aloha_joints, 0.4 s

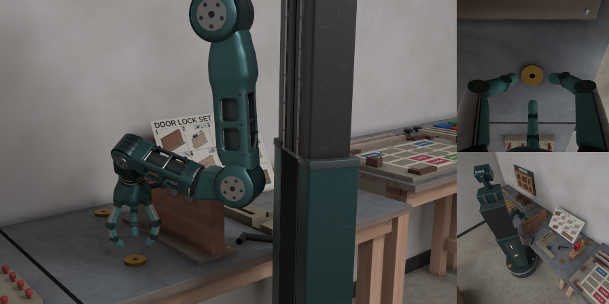R joints 34 -12 120 -34 -86 -124, 258 -195 66, 0 0 -100, 8 100 0, 61, tips 0 -39 153, 33 19 152, -33 19 153. Torso joints 698. Base. Camera 324 1139 592, -21 -95 -23, -98 22 0
[0.588, -0.214, 2.088, -0.602, -1.499, -2.157, 0.41, 0.000, -0.039, 0.153, 0.033, 0.019, 0.152, -0.033, 0.019, 0.153, 0.698, 0.000, 0.000, 0.000]

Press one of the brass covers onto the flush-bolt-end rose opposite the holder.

[0.590, -0.220, 1.955, -0.612, -1.383, -2.080, 0.38, 0.000, -0.036, 0.153, 0.031, 0.018, 0.152, -0.030, 0.017, 0.153, 0.698, 0.000, 0.000, 0.000]
